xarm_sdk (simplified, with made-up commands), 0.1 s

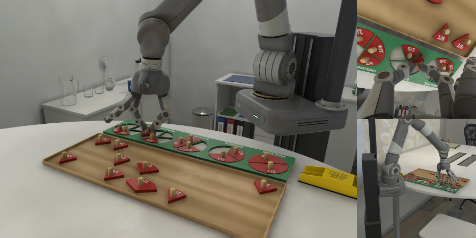R 515 55 53, 6 -3 -100, 89 -46 7, 9, tips 0 -18 176, 30 121 160, 0 15 178, -30 118 163. Base. Camera 666 904 393, -26 -90 -35, -96 27 1
arm.set_servo_cartesian([514.7, 55.0, 52.5, 176.1, 0.1, 62.7])
arm.set_gripper_position(52)
arm.move_thumb(0.0, -17.5, 175.7)
arm.move_index(30.3, 121.2, 160.2)
arm.move_middle(0.0, 15.1, 177.7)
arm.move_ring(-30.3, 118.4, 162.5)
base.move(0.0, 0.0, 0.0)

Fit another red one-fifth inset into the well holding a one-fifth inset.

arm.set_servo_cartesian([514.8, 54.9, 52.8, 176.1, 0.1, 62.6])
arm.set_gripper_position(37)
arm.move_thumb(0.0, -16.5, 174.9)
arm.move_index(30.3, 121.4, 160.1)
arm.move_middle(0.0, 13.6, 177.0)
arm.move_ring(-30.3, 121.3, 160.0)
base.move(0.1, 0.0, 0.0)
